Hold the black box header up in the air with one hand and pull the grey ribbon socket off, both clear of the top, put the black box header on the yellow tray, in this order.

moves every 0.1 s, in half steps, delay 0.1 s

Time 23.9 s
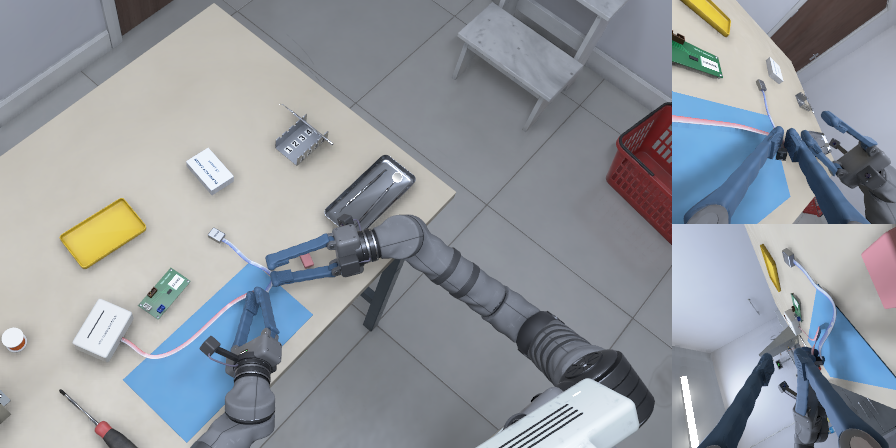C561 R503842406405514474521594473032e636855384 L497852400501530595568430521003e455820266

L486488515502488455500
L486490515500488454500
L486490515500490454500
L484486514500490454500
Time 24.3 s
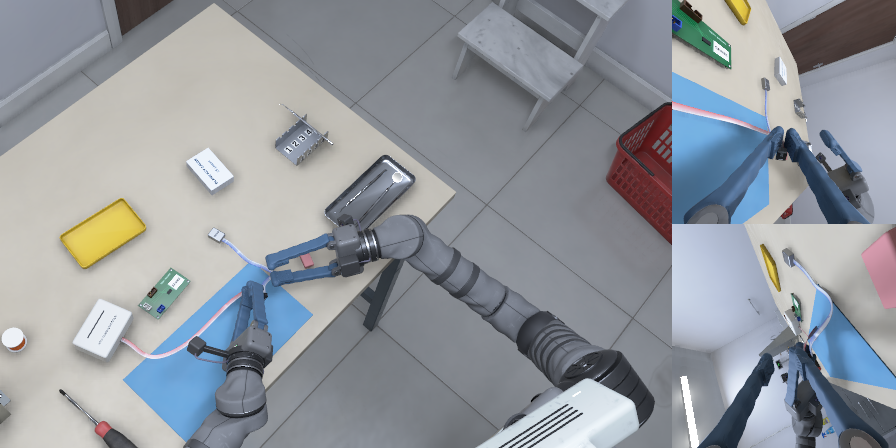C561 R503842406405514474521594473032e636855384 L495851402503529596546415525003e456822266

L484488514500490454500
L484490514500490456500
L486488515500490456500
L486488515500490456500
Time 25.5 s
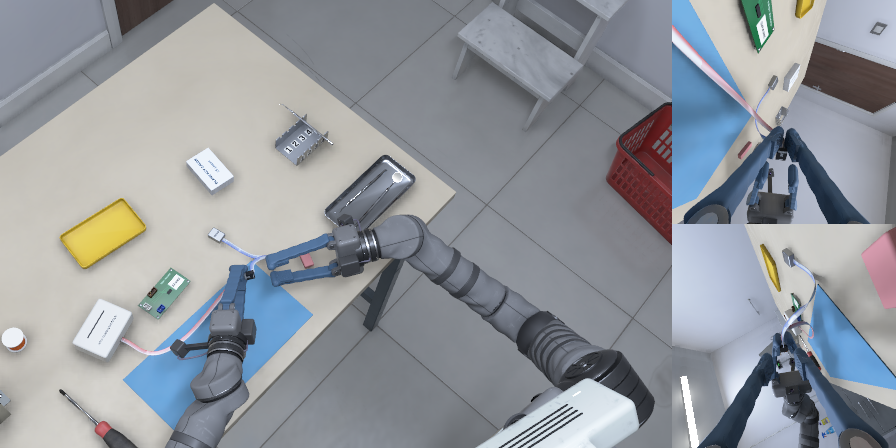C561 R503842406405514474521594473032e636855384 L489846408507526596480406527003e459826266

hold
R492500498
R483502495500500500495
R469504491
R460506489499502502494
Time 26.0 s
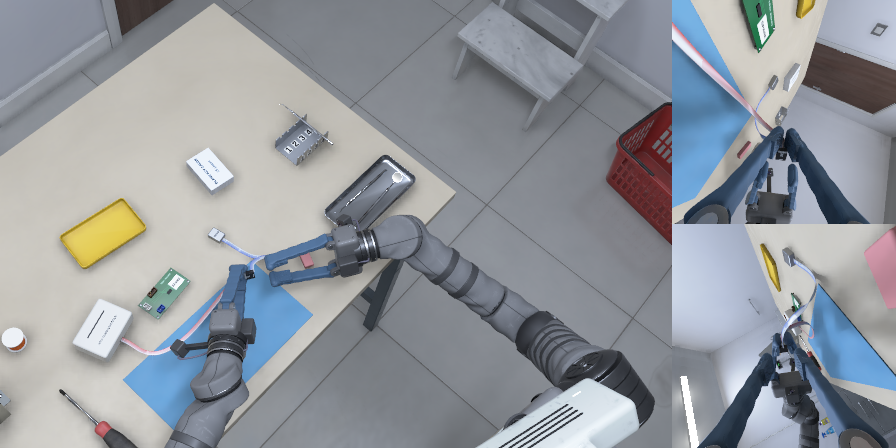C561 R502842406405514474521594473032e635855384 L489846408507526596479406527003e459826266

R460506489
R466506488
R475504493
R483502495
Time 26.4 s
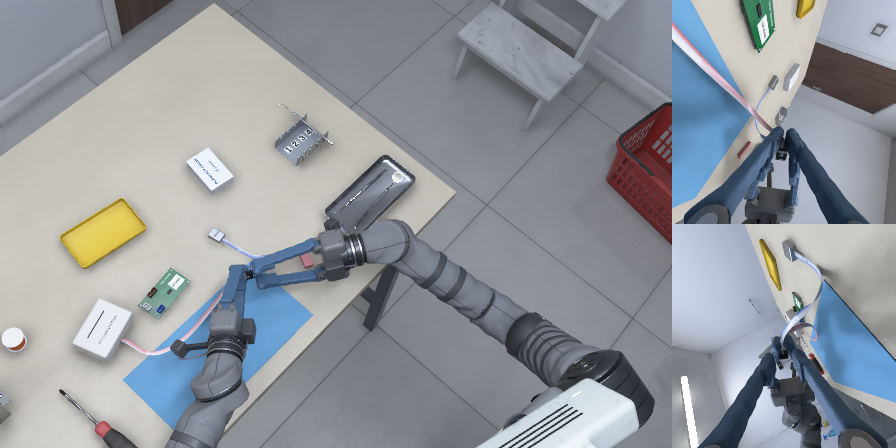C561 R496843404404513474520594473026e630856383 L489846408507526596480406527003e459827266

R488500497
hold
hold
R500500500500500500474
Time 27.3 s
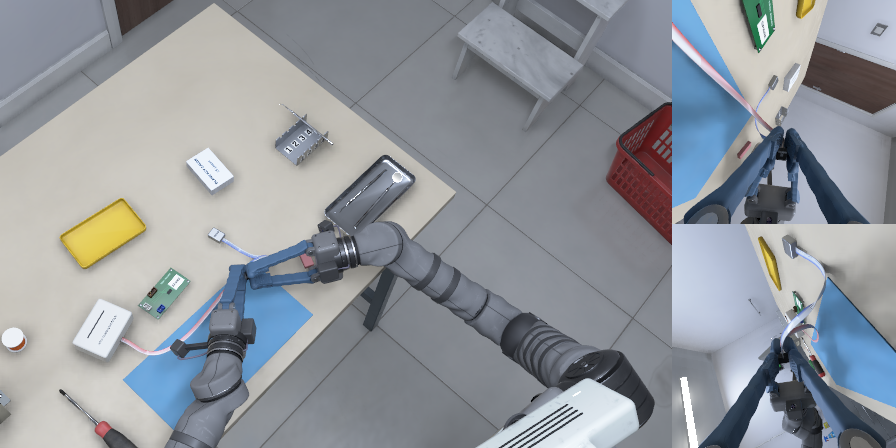C561 R493843403404513475520594473014e628856383 L489846408507526596480406527003e459826266

hold
hold
L500500500500500500504
hold
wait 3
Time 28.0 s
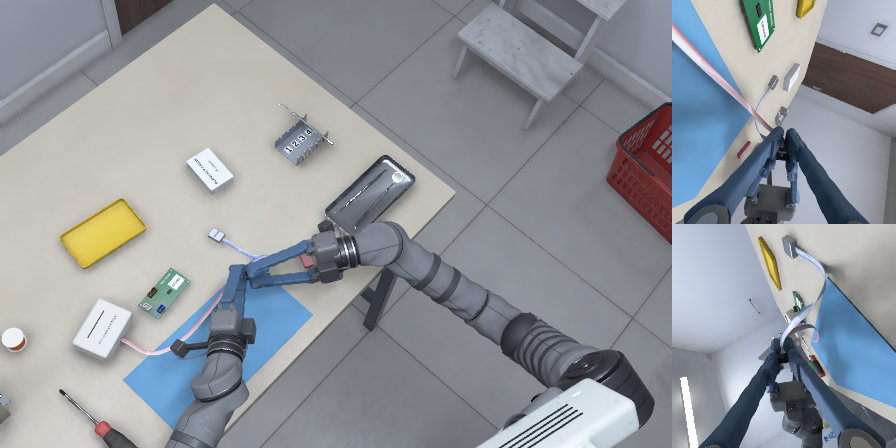C561 R493843403404513475520594473013e628856383 L489846409507526596479406527009e459827266

hold
hold
L501500498
hold
hold
L501500498500500500490
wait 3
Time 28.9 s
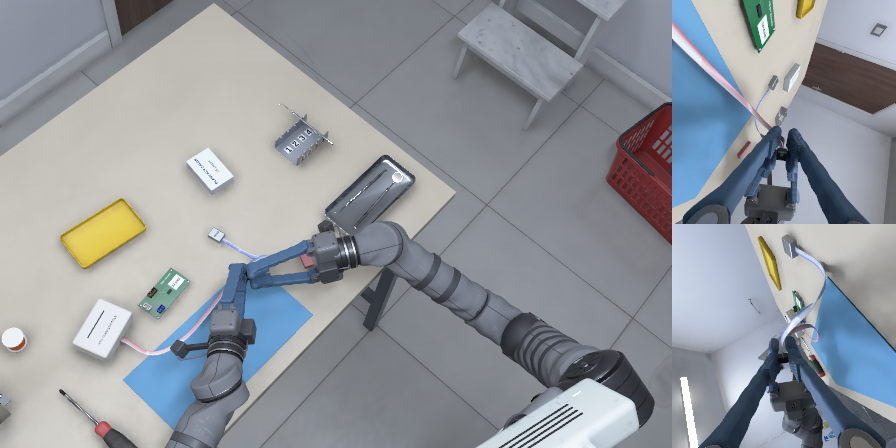C561 R494843403404513475520594473013e628856383 L489846408506526596480406527005e459827266

hold
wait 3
L500500500500500500510
L500500500500498500505
L498500499497488503500
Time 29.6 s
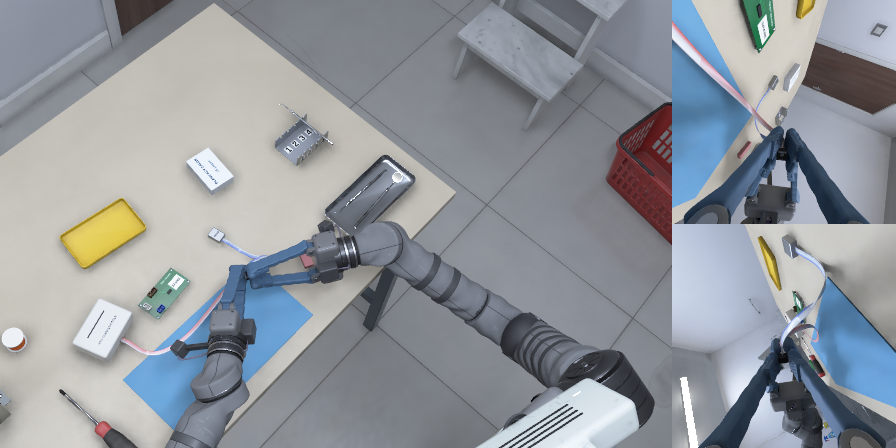C561 R494843403404513474520594473013e628856383 L489846408506526596479406527003e459827266

L498500499496480505500
L499498498494474507500e525534515
L499498498496476507500
L499498498496482505500
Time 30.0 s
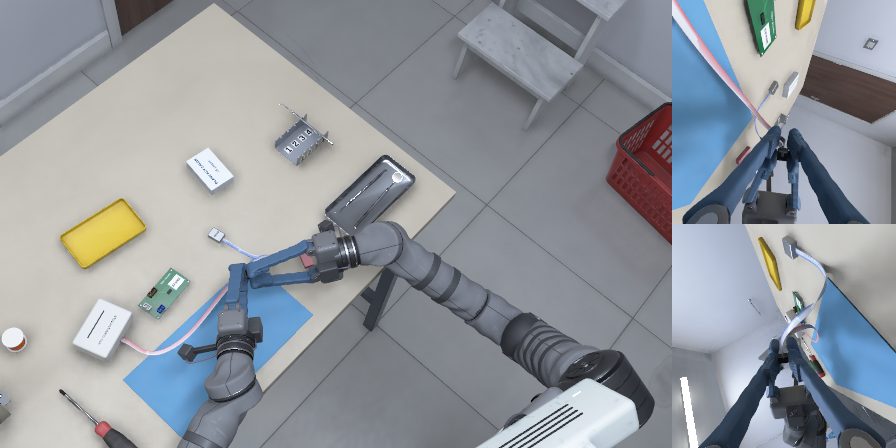C561 R494843403404513475520594473013e628856383 L489846408496529596479406527011e462830267

L498500499
hold
hold
hold
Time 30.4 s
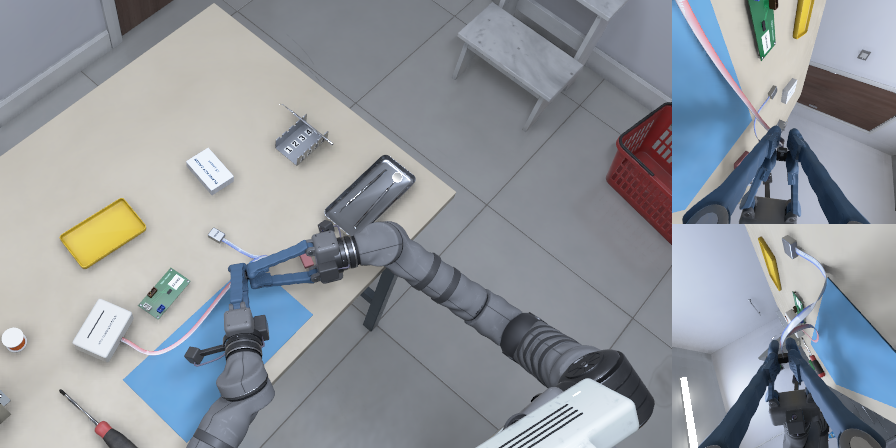C561 R493843403404513475520594473013e628856383 L488846408489530595479406527011e464833269

hold
L500500500500500500489
hold
hold
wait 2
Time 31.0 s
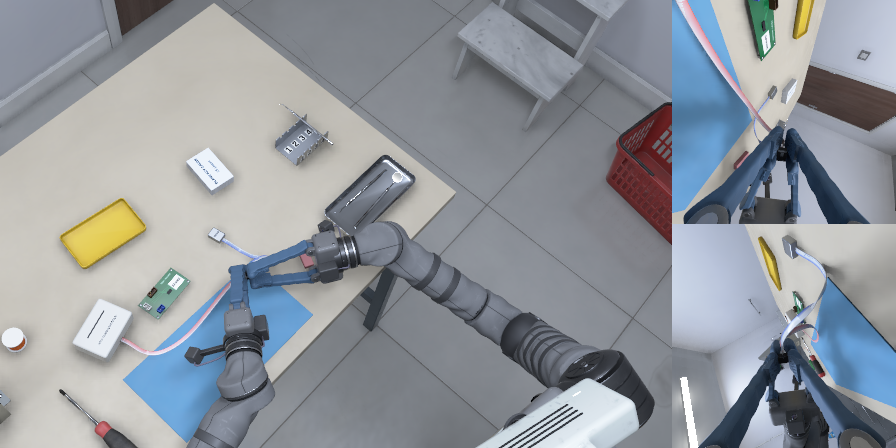C561 R493843403404513475520594473013e628856383 L488846408489530595479406527003e464833269

hold
L498500499
L496500499
L492500498
L490500497
L490502497
L490502497
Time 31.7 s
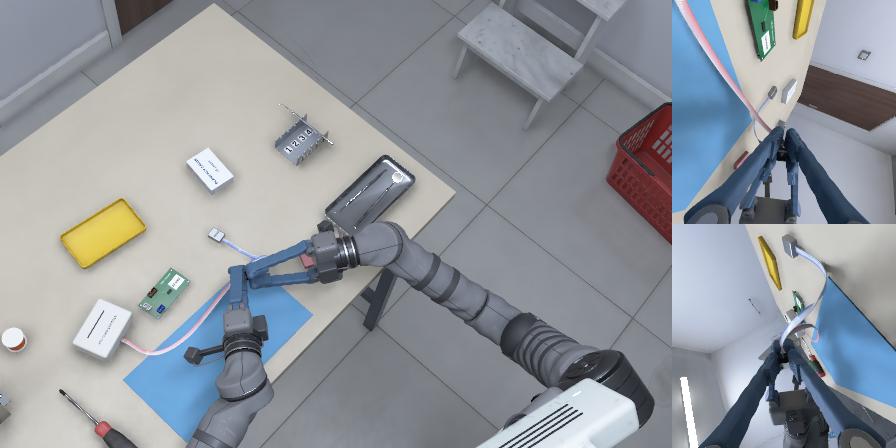C561 R493843403404513474520594473013e628856383 L488846408490530595479406527003e464833269

L490502497
hold
L488502497
hold
hold
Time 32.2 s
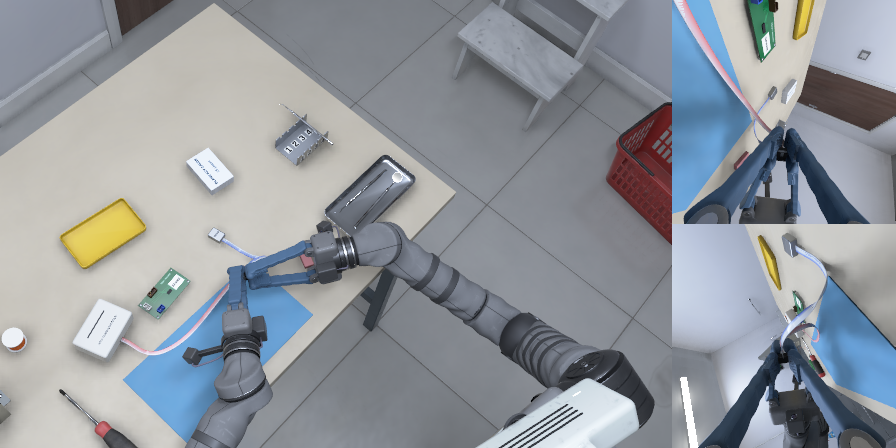C561 R493843403404513474520594473013e627856383 L488846408490529595479406527003e463833268

hold
L488500497
hold
hold
L492502498
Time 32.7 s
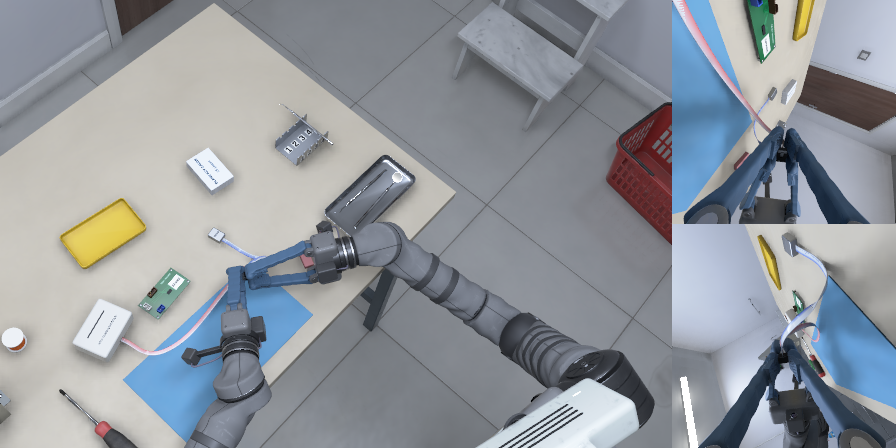C561 R493843403404513474520594473013e627856383 L487846407490529595479406527003e463833268

L498500499
hold
L498500499
L498500499
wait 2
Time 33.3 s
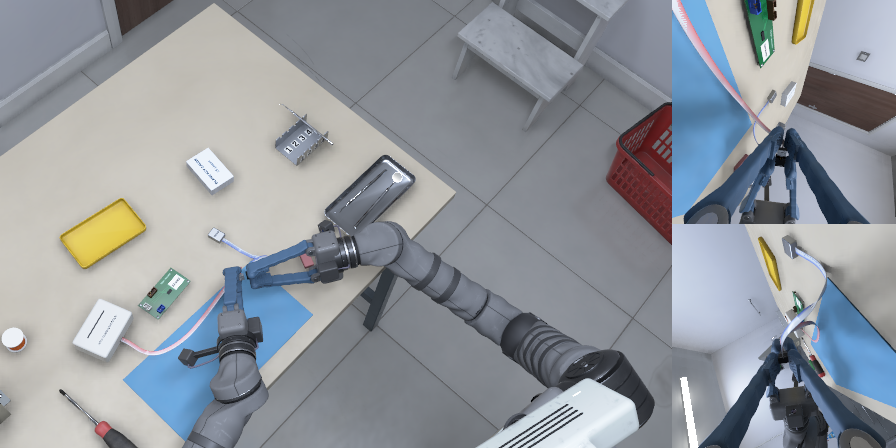C561 R494843403404513475520594473013e628856383 L486846407489530595479406527003e463832267

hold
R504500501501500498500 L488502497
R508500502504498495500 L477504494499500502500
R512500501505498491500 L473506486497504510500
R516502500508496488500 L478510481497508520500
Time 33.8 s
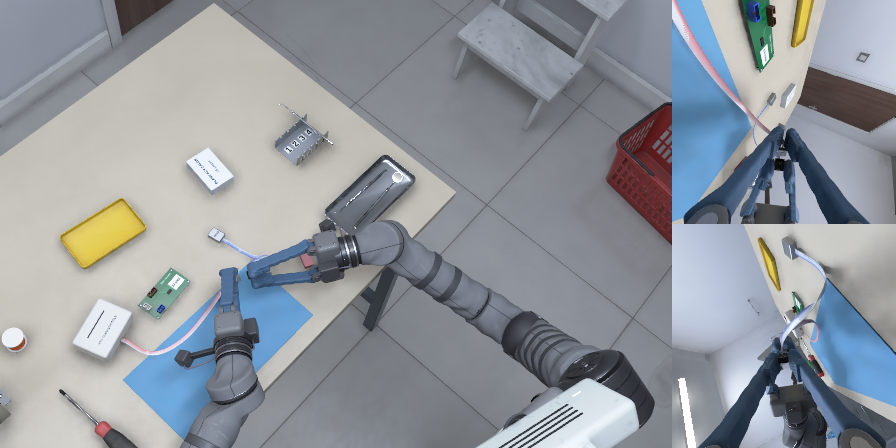C561 R494843404404515474522594474013e628856384 L483846406489530595480406527003e462832266

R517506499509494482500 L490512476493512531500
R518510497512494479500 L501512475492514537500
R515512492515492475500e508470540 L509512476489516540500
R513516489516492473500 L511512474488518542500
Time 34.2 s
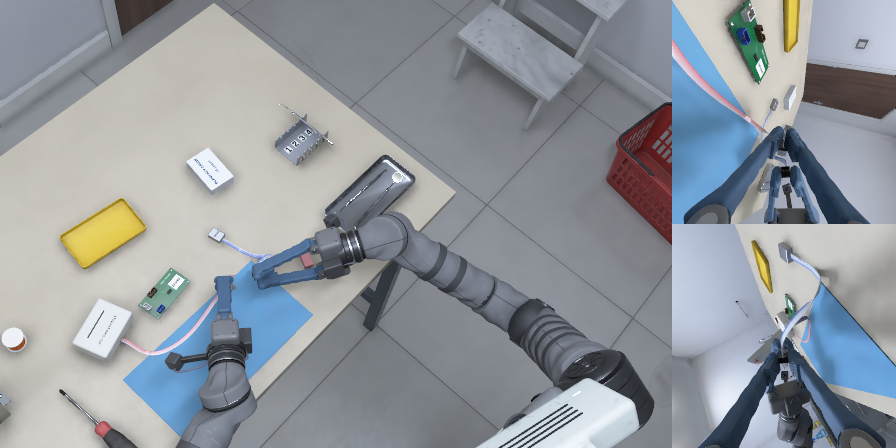C561 R497844403407526473532593480013e631852389 L482848403490531595498405531003e459828263

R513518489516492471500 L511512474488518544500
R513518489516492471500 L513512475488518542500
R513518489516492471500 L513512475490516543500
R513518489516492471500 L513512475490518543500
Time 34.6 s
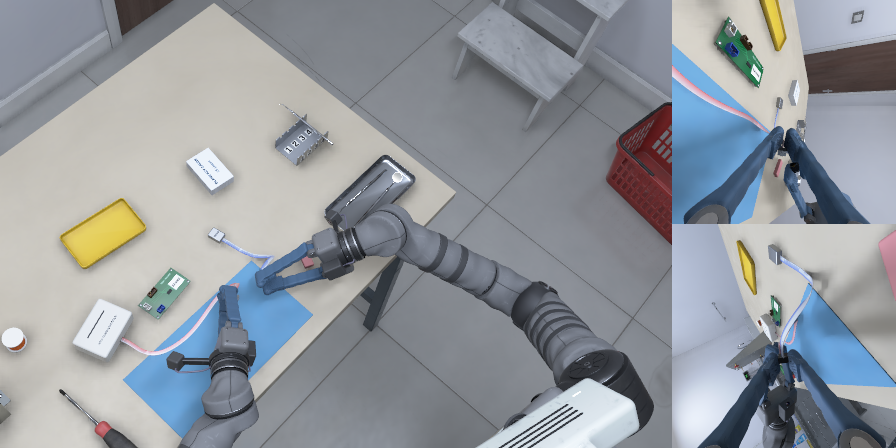C561 R499847401414543472547588490013e631847396 L484850398491535593525410536003e456822262

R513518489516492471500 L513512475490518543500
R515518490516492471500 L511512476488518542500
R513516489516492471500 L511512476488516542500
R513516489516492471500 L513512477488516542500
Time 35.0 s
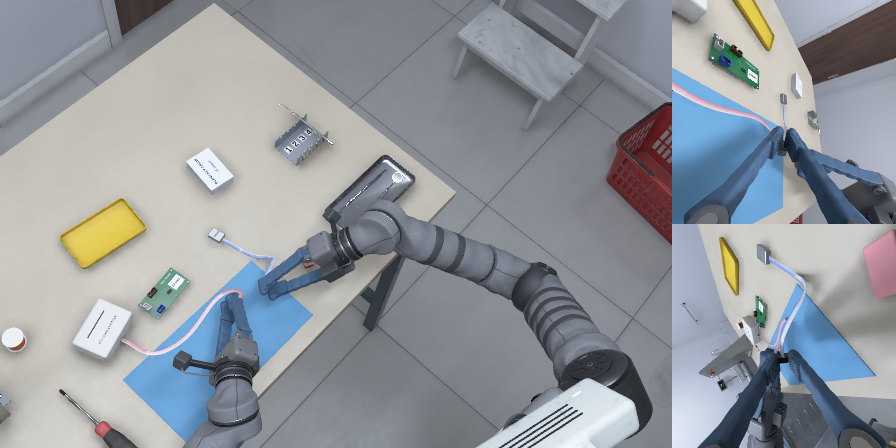C561 R501850399423558473560580501013e630840402 L486852394491538592550422537003e453817261

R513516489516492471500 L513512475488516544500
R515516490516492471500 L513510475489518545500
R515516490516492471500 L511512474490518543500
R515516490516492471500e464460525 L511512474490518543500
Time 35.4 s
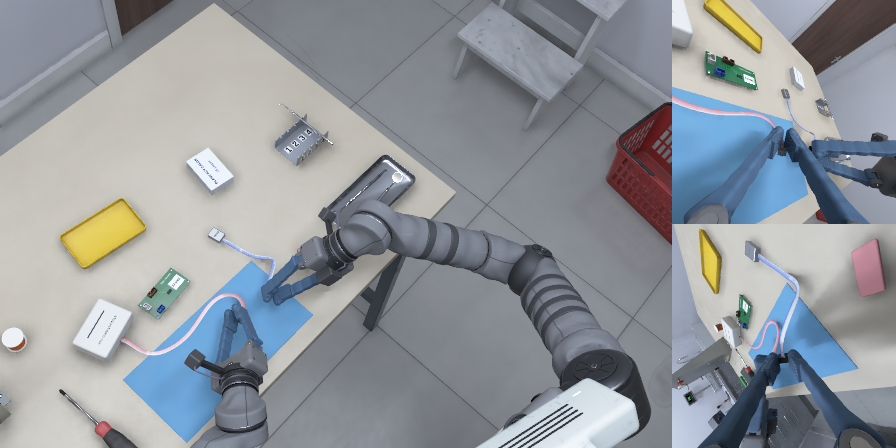C561 R504853398435572476572568511013e626832408 L488854390490541590572440535003e452813261

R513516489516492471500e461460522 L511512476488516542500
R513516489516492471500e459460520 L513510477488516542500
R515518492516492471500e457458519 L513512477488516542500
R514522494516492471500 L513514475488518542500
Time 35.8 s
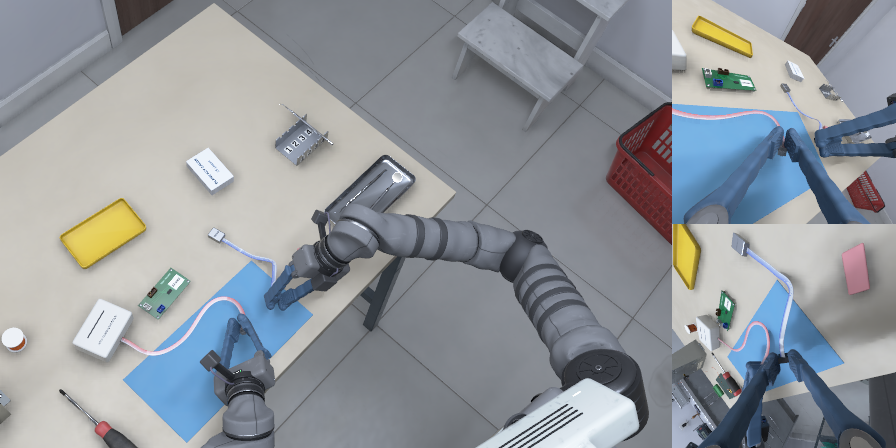C561 R506855396449584481582554520013e620826412 L490856386488544589587462531003e450810261

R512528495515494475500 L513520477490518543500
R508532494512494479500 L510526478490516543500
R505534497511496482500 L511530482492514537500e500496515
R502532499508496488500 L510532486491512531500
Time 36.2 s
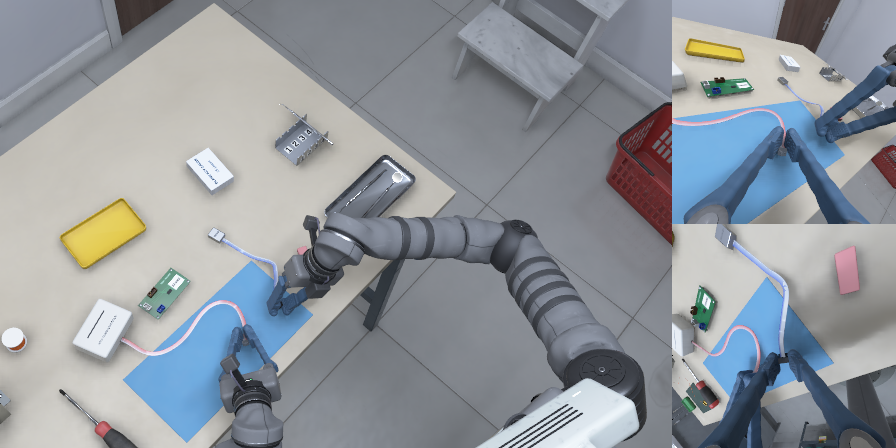C561 R508860395462591486587541527013e614820414 L492859382485546588596486523003e450808262

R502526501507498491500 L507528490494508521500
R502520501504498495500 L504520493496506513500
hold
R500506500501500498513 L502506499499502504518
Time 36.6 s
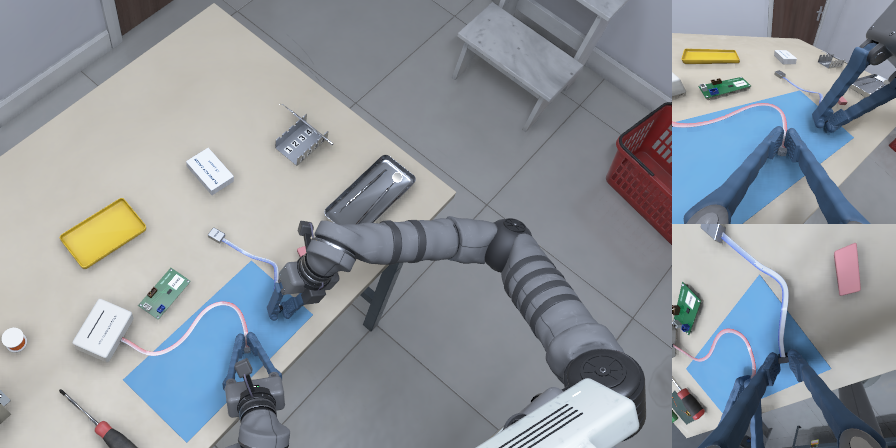C561 R508865395467594489589535530013e611819414 L493863380484547587598499519003e450808264

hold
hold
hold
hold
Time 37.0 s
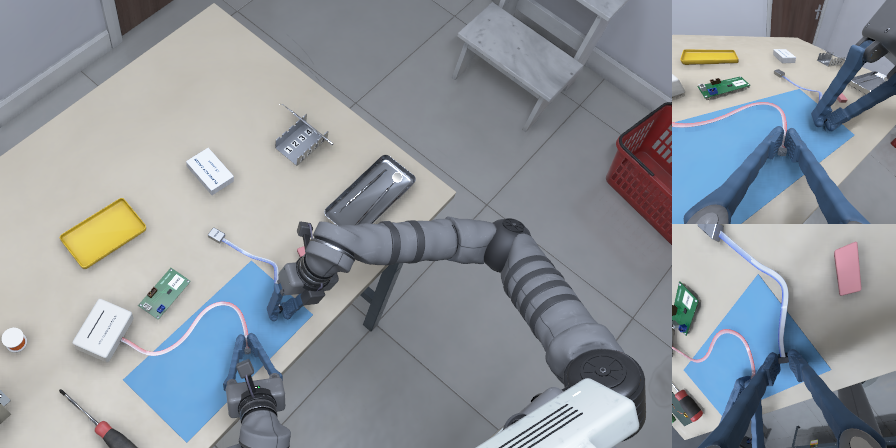C561 R508865395467594489589534530017e611819414 L493864380484547587598500518008e450809264

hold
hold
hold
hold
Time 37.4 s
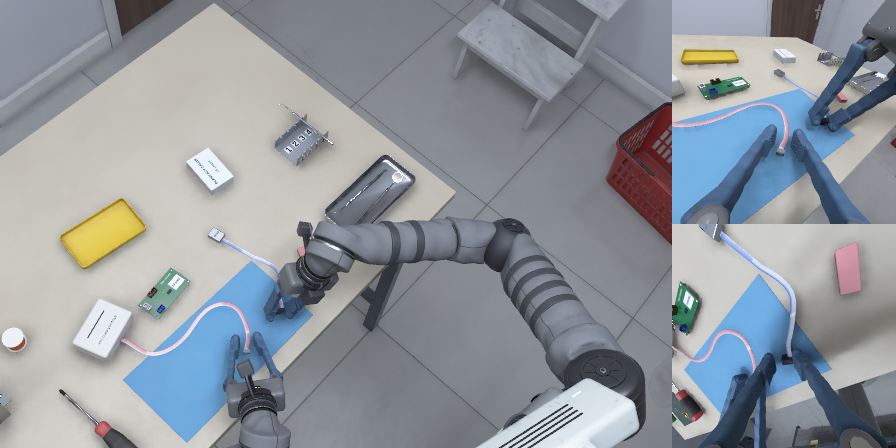C561 R508865395467594489589534530026e611819414 L493864380484547587598500518024e450809264

hold
hold
hold
hold
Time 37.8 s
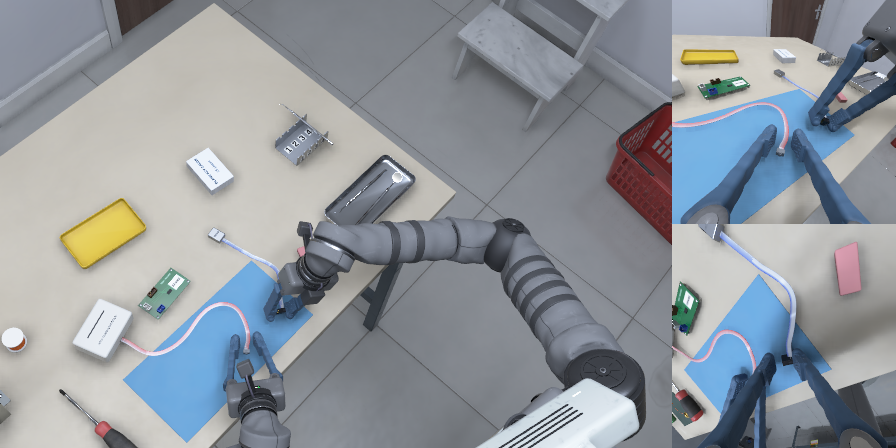C561 R508865395467594489589534529026e611819414 L493864380484547587598500518024e450809264

hold
hold
hold
hold
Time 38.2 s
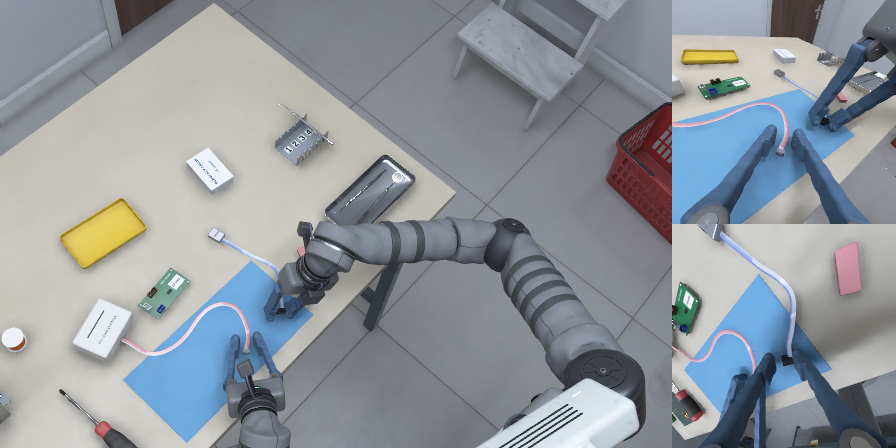C561 R508865395467594489589534529026e611819414 L493864380484547587598500518024e450809264

hold
R502492501500500500504 L500490500496498499503
R505480504500500500510 L500478500494498498507
R514460508 L503462503487498496500
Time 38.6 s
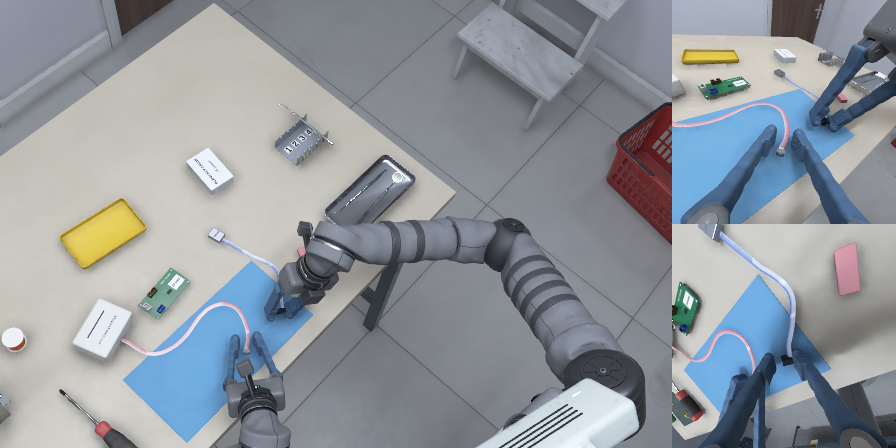C561 R508864395467594489589534529026e611819414 L493863380484548586598500519024e450808265

R529444514499500504514 L510456507479496494510
R551436525498498506500e557480518 L522460517471494494500
R571434536497500510508 L535474522465494492503
R583434544495500511500 L542484528459494491500
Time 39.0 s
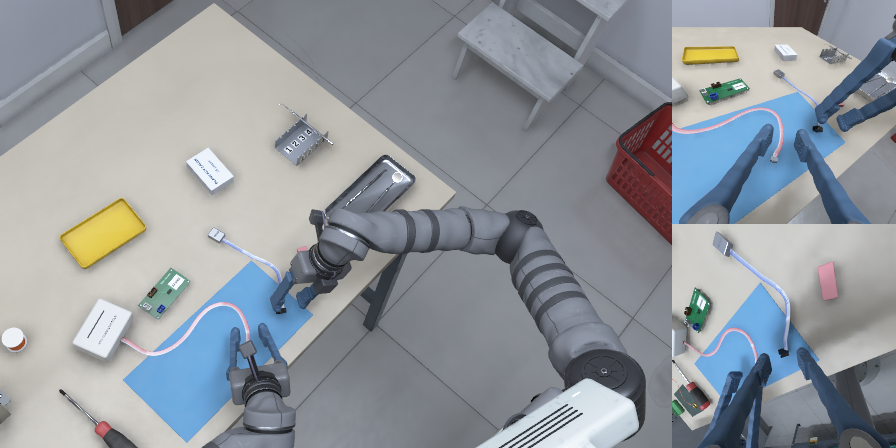C561 R514855398465593489588537530043e615815417 L495857382483558580598499521037e449801270

R588436548494500513503 L545492531457494490503
R590438548494498513500 L547496534457492490500
R588438548494498513500 L548500536457492490500
R582444542495500511500 L543504539461492491500
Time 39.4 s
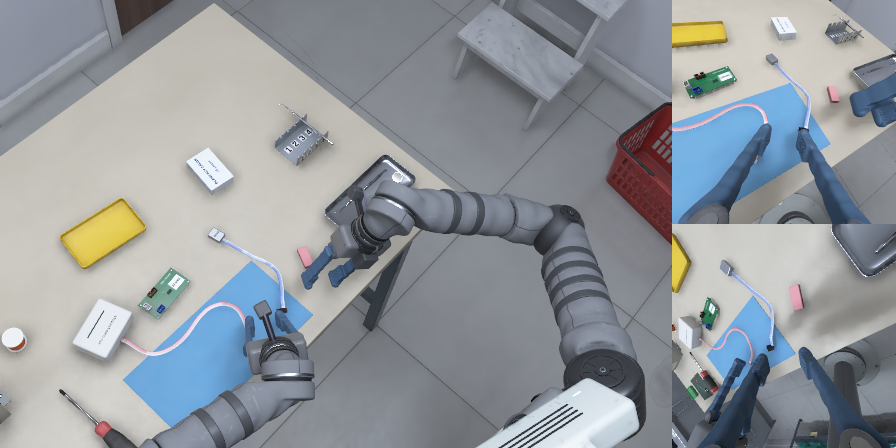C561 R529845405458590486585544529046e633812419 L503855387484576563597499525040e452792288

R571450536495500509503e585480493 L537508539465494492500
R553462527498500508500 L526508532475496493500
R538474519 L518506524483498495500
R522486510 L511504511490498497500
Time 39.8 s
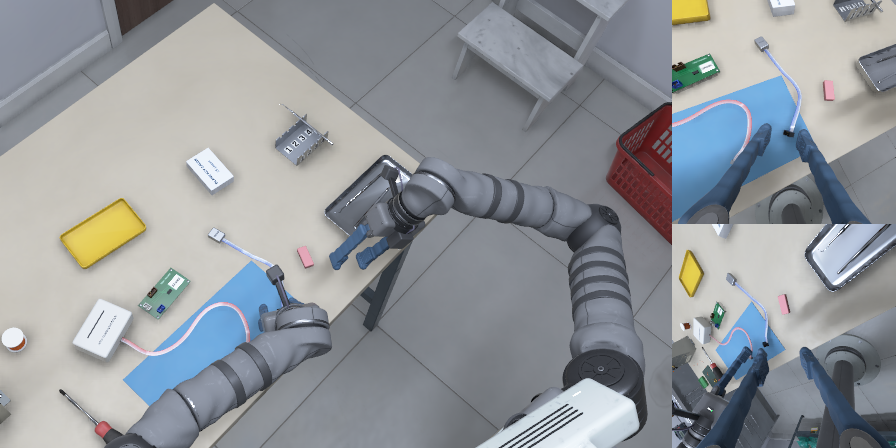C561 R540837411453587485582549528049e648808418 L508856393486587548596500528040e459785304

R509494505
hold
hold
R500500500
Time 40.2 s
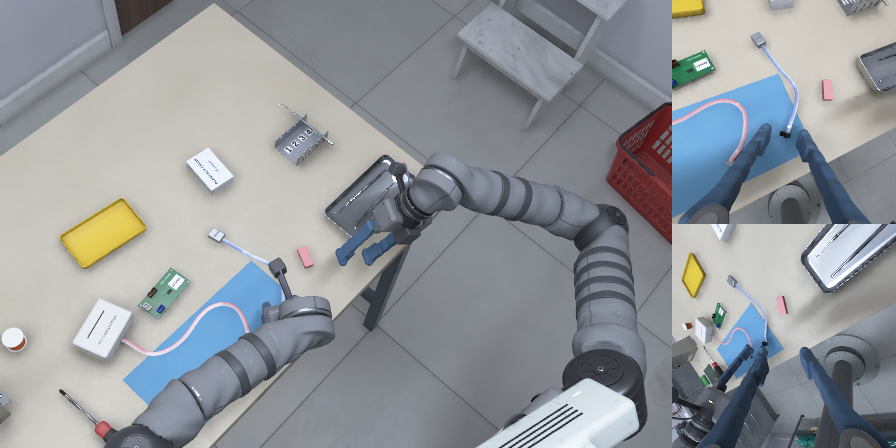C561 R542835412453587485582550528049e651807418 L509857394486588545596500529040e461783307

hold
hold
L500502500501496498500
L500502500501492498500
